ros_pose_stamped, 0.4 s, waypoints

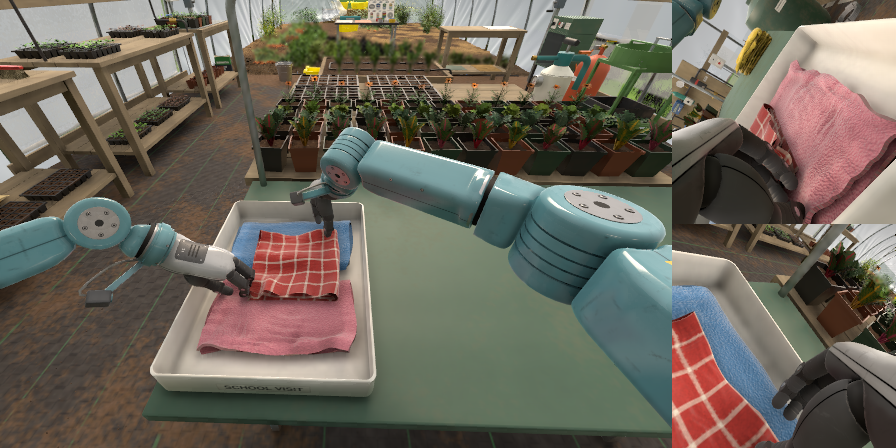R 675 25 55, -4 -1 -100, 95 32 -4, 33, tips 15 23 124, 21 71 125, 4 70 125. L 523 185 28, 21 -14 -97, 0 99 -14, 10, tips 15 -37 124, 21 -64 125, 4 -59 125. Base. Head 0 40. Camera 206 0 451, 77 0 -64, 0 -100 0
right_pose: {position: {x: 0.6747, y: 0.0253, z: 0.0553}, orientation: {x: -0.584, y: -0.812, z: 0.016, w: 0.013}}
right_gripper: {position: 0.0327}
right_thumb: {thumb_x: 0.0149, thumb_y: 0.0228, thumb_z: 0.1243}
right_index: {index_x: 0.0212, index_y: 0.0706, index_z: 0.1249}
right_middle: {middle_x: 0.0040, middle_y: 0.0703, middle_z: 0.1254}
left_pose: {position: {x: 0.5232, y: 0.1853, z: 0.0285}, orientation: {x: -0.007, y: 0.992, z: -0.070, w: 0.105}}
left_gripper: {position: 0.0097}
left_thumb: {thumb_x: 0.0147, thumb_y: -0.0372, thumb_z: 0.1238}
left_index: {index_x: 0.0209, index_y: -0.0644, index_z: 0.1247}
left_middle: {middle_x: 0.0039, middle_y: -0.0595, middle_z: 0.1252}
base: {forward: 0.0000, left: 0.0000, turn_left: 0.000}
head: {pan: 0.000, tilt: 0.699}

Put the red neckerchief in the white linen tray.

right_pose: {position: {x: 0.6731, y: 0.0268, z: 0.0799}, orientation: {x: -0.584, y: -0.812, z: 0.005, w: 0.010}}
right_gripper: {position: 0.0326}
right_thumb: {thumb_x: 0.0148, thumb_y: 0.0229, thumb_z: 0.1243}
right_index: {index_x: 0.0212, index_y: 0.0707, index_z: 0.1249}
right_middle: {middle_x: 0.0040, middle_y: 0.0702, middle_z: 0.1255}
left_pose: {position: {x: 0.5232, y: 0.1857, z: 0.0265}, orientation: {x: -0.007, y: 0.992, z: -0.068, w: 0.105}}
left_gripper: {position: 0.0125}
left_thumb: {thumb_x: 0.0153, thumb_y: -0.0352, thumb_z: 0.1240}
left_index: {index_x: 0.0209, index_y: -0.0645, index_z: 0.1252}
left_middle: {middle_x: 0.0039, middle_y: -0.0591, middle_z: 0.1251}
base: {forward: 0.0000, left: -0.0001, turn_left: 0.000}
